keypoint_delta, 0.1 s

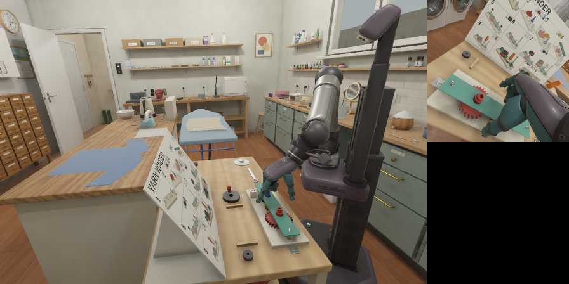R 184 396 554, -1 100 -1, -100 -1 -9, 66, tips 15 -8 124, 15 103 125, 6 44 74, -10 40 66, -21 39 59. Base. Camera 469, -1 33 94, 100 4 0

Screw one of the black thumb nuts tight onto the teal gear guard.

R491473488483500502518501496t500513500i500488501m500500500r500500499l500500499
